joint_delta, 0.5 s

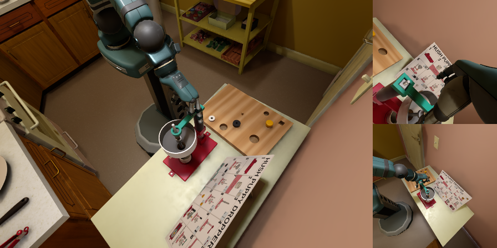R joints -78 18 110 15 -14, 167 548 311, 15 0 -99, 1 100 0, 72, tips 15 -13 123, 15 106 124, 6 43 75. Torso joints 668. Base. Camera 379 820 788, -31 -43 -85, -68 73 -11

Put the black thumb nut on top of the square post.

R464485547443607470t500522502i500479502m500500499 B500500500
